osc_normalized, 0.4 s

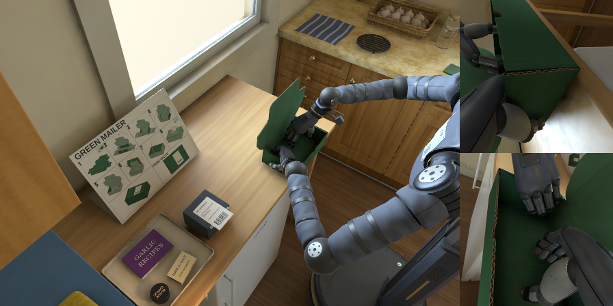R 528 -48 927, 0 0 -100, 51 86 0, 53, tips 15 13 125, 21 81 126, 4 80 126, -12 82 122, -27 83 109. L 564 102 915, 71 3 -71, -4 100 1, 4, tips 13 -38 123, 21 -56 124, 4 -57 124, -12 -58 121, -28 -58 109. Base. Camera 210 882 1957, 38 -53 -76, -81 -58 0

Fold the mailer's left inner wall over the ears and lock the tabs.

[0.000, -0.003, -0.001, 0.000, 0.000, 0.000, -0.09, 0.000, 0.000, 0.000, 0.000, 0.000, 0.000, 0.000, 0.000, 0.000, 0.000, 0.000, 0.000, 0.000, 0.000, 0.000, 0.000, 0.000, 0.000, 0.000, 0.000, 0.000, 1.00, 0.000, 0.000, 0.000, 0.000, 0.000, 0.000, 0.000, 0.000, 0.000, 0.000, 0.000, 0.000, 0.000, 0.000, 0.000, 0.350, 0.000, -0.002]
